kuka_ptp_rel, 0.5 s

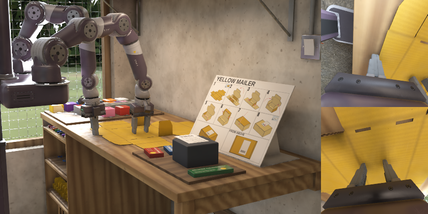R joints -14 62 9 87 31 22 -103, 484 -36 867, 1 20 -98, -100 1 -1, 48. L joints -34 23 60 94 1 -1 -55, 299 24 865, 7 -4 -100, 100 4 6, 0. Torso joints 802. Base. Camera -376 -1799 1316, 47 86 -17, 88 -48 0

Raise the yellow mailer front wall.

R: PTP_REL {A1 -0.01, A2 0.73, A3 -1.47, A4 0.92, A5 0.24, A6 -0.16, A7 -0.25}
R: GRIP(48.1)
L: PTP_REL {A1 0.75, A2 -6.70, A3 9.93, A4 5.64, A5 -1.37, A6 -25.50, A7 -6.05}
